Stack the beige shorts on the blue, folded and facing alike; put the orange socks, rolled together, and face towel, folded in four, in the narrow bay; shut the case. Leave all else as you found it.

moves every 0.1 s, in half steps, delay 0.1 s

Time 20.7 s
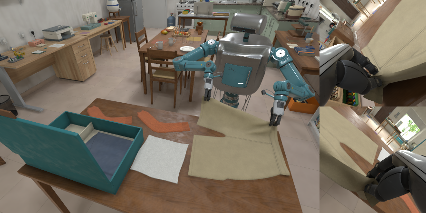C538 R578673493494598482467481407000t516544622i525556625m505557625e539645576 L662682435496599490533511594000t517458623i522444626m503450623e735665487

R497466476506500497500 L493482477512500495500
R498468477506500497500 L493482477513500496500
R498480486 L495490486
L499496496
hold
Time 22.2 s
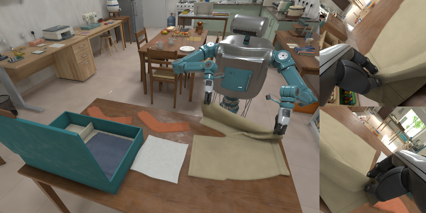C538 R571666469496599487467486407000t515544622i525556625m505557625e535641552 L654678412500600500533500594000t517458623i522444626m503450623e721660464

B532505500
B517503500
hold
hold
hold
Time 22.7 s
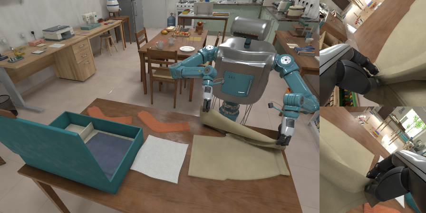C538 R567666454496599487467486407000t515544622i525556625m505557625e530641537 L649678397500600500533500594000t517458623i522444626m503450623e716660450

hold
hold
hold
hold
hold
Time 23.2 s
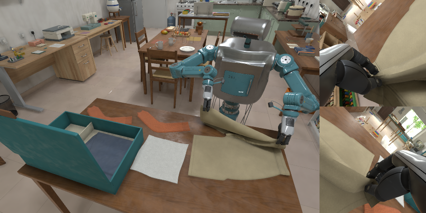C538 R567665455496599487467486407000t515544622i525556625m505557625e530641538 L649678398500600500533500594000t517458623i522444626m503450623e717660450

hold
L500500503
L503500506 B502500500
L504500510 B505501500
L504500510 B506501500
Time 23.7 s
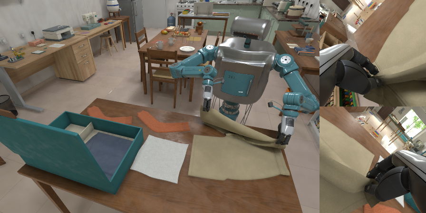C538 R567665455496599487467486407000t515544622i525556625m505557625e530641537 L649678399500600500533500594000t517458623i522444626m503450623e717661450

L505500512 B507501500
L505498517 B508501500
L505500520 B510502500
L506502522 B511502500
L509502522 B512502500
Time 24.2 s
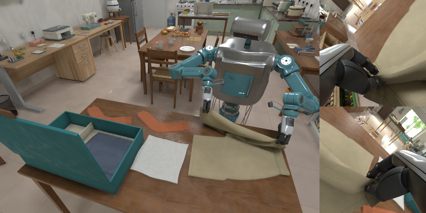C538 R565665451496599487467486407000t515544622i525556625m505557625e528641533 L649678398500600500533500594000t517458623i522444626m503450623e718661447

L510500526 B513502500
L509500527 B514502500
L509500527 B514503500
L508500530 B515503500
L511500533 B515503500
